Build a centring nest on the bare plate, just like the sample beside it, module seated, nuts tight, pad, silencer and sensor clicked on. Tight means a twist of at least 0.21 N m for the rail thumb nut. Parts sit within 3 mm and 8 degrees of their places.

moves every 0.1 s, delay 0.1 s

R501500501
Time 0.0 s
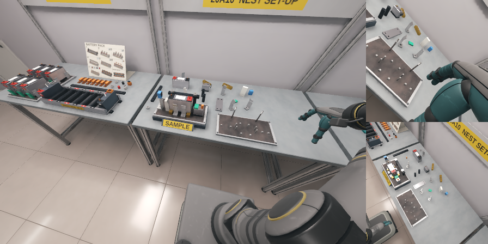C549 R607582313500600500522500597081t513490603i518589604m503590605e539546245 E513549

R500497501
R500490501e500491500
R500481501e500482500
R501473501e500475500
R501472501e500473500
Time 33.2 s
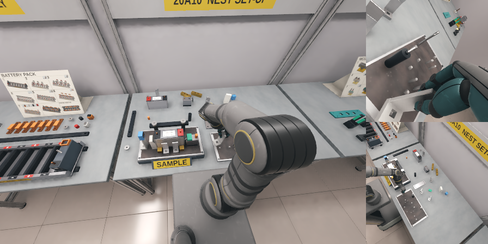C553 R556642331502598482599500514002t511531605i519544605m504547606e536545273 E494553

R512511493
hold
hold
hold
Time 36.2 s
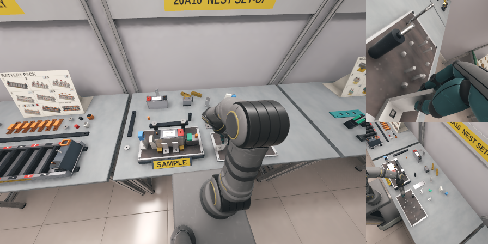C553 R558650329501598478600497492004t511530605i519545605m504548606e535548285 E494553

Rt500502500i499500500m500500499
Rt500501500m500499500
Rt500499500i500501500m500501500
Rm500501500
Rt500499500i501501500m500502500
Rt500498500i501502500m500503500
Rt501495500i500507500m500505500
Rt501491499i500511500m500509500
Rt502493499i499510500
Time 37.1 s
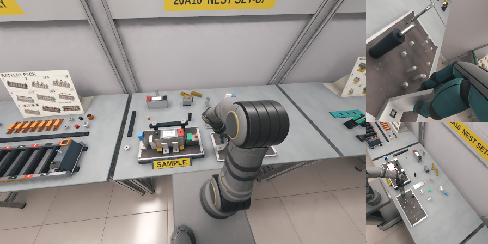C553 R558650329501598478600497492015t511525605i519551605m504554606e535548285 E494553

Rm500504499
Ri499503500
hold
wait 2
R500491500t500497500i500503500m500503500
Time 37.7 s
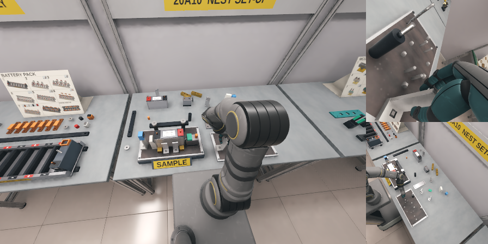C553 R558650329501598478600497492025t513520604i518558605m504558605e535548285 E494553

R500479500t500494500i500507500m500507500
R501464501
R500453502
R495447507501500500500
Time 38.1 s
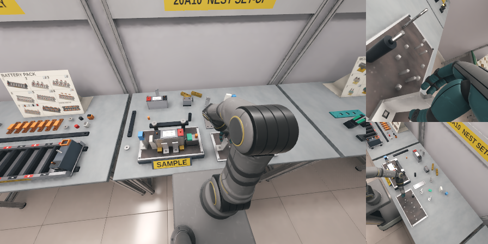C553 R558641329501598479600497492037t512515604i518565605m504564605e536546278 E494553

R488450515501499500500
R477469528503497500500
R467491539504496500500
R461508547505495500500
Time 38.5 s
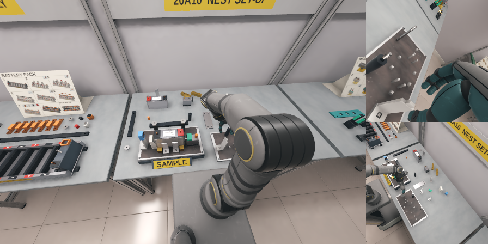C553 R552629337502598482600497494038t512514604i518565605m504565605e535546276 E494553

R458517550505495501500
R458520550505495501500
R458521550506495501500
R459521550506495501500
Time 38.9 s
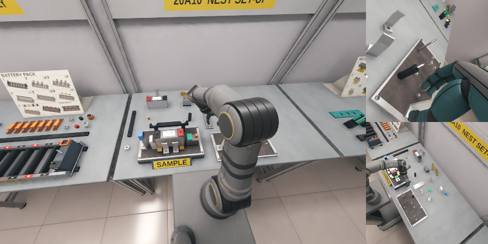C553 R538635353502599487600498499038t512514604i518565605m504565605e531550291 E494553

R459521550507495502500
R459521550507495502500
R459521550507495502500e484532538
R461521547506495501500
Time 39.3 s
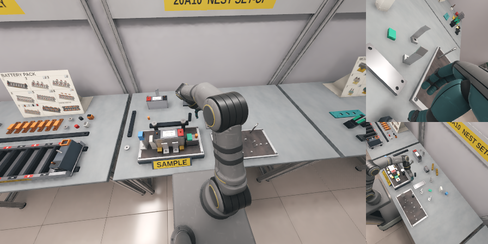C553 R525641369501600494600499505038t512514604i518565605m504565605e525559304 E494553

R464520544505496501500
R470518536505496501500
R477516528504497501500
R487511517
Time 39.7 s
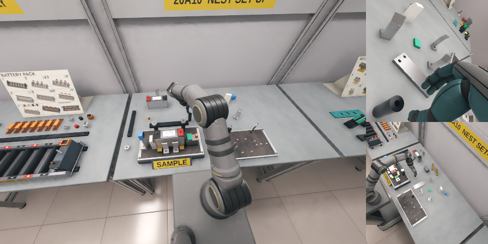C553 R514647382501600498600499509038t512514604i518565605m504565605e520570313 E494553

R494506509502499501500
hold
hold
hold
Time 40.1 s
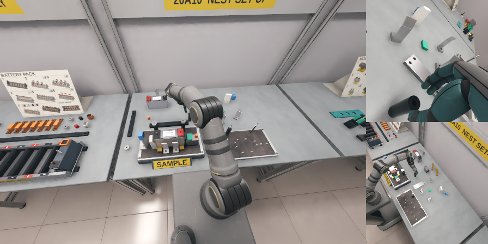C553 R512649384500600500600500510038t512514604i518565605m504565605e518572314 E494553

hold
hold
hold
R501499499
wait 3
R501504501
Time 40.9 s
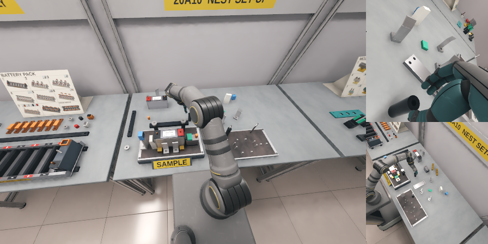C553 R512649384500600500600500510038t512514604i518565605m504565605e519571314 E494553

R501510501
R501517501
R501522500
R501522500
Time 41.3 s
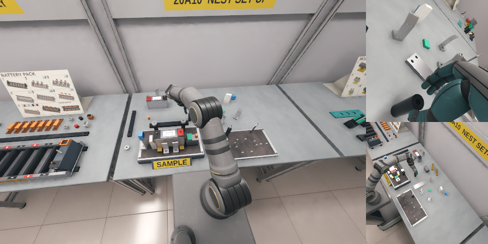C553 R512653384500600500600500510038t512514604i518565605m504565605e518573315 E494553

R501518500
R501511500
hold
hold
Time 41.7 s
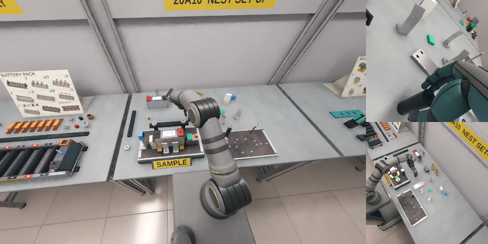C553 R512658384500600500600500510038t512514604i518565605m504565605e517575316 E494553

hold
Rt501506500i500495500m500495500
Rt501508501i500496501m499496501
Rt501508501i500496501m499496501
Rt501509500i500496501m499496501
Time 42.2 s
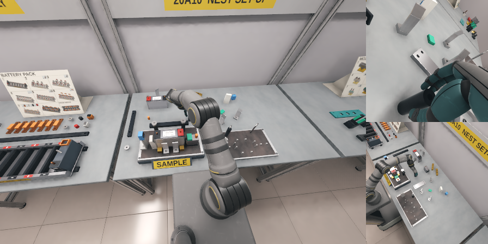C553 R512658384500600500600500510029t513520605i518562606m503561605e517575316 E494553

Ri500494500m500496501
Rt501508498i500493499m500495500
Rt501509498i500494499m500494500
Rt501510498i499492498m500494499
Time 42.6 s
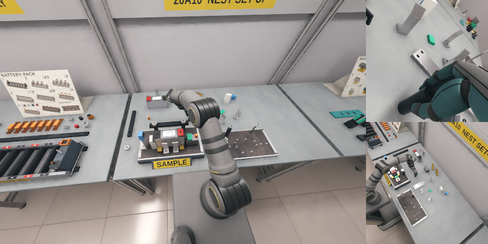C553 R512658384500600500600500510018t514526605i518557606m503556606e517575316 E494553

Rt500511497m501494499
Rm501493498
Rm501494498
Rt499511497
hold
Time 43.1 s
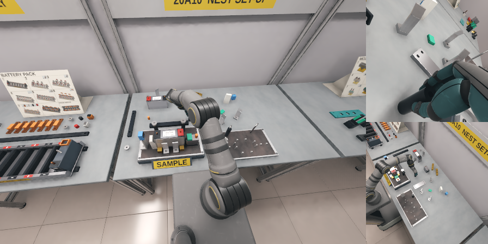C553 R512658384500600500600500510016t514526605i518556606m503554606e517575316 E494553

hold
R505491499500498500500
R512483497500496500500
R525475493500493500500
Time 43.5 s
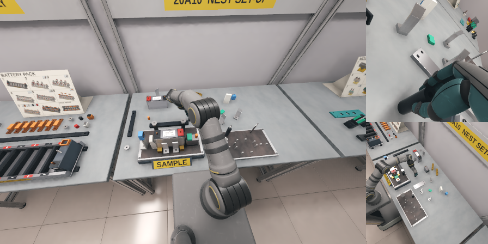C553 R513657384500600500599500511016t513526605i518556606m504554607e518573315 E494553

R538472489500489500500
R550471485499485500500
R556472483499483500500
R560472482500482500500
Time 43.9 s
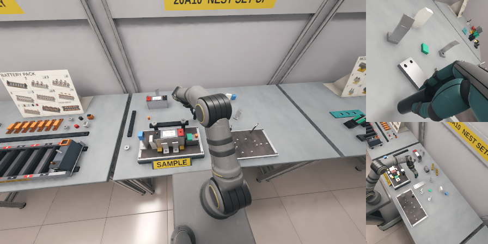C553 R525648381500600500597500524016t513526605i518556606m504554607e526561306 E494553

R561472481500481500500
R561472481500481500500
R561472481500481500500
R561473481499482499500
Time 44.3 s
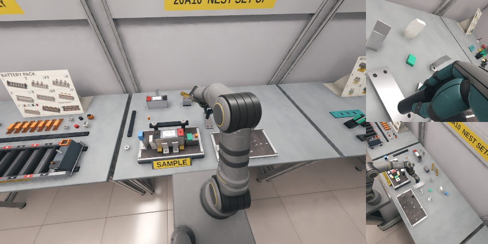C553 R545639375500600500590500544016t513526605i518556606m504554607e534551293 E494553

R562474481499482499500
R563478481500481500500
R564482481500481500500
R565485481500480500500
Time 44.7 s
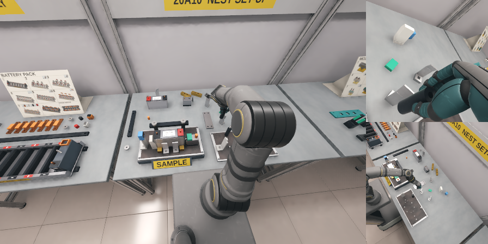C553 R565632369500600500578501562016t513526605i518556606m504554607e539547281 E494553

R565487481500480500500
R566487481500480499500
R566487481500480499500
R564489481501480499500
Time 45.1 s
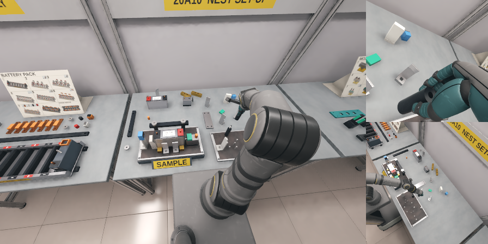C553 R586628362499600499562501578016t513526605i518556606m504554607e543546277 E494553

R559492483501481499500
R549496486501484499500
R538500490501488499500
R523501494501492499500
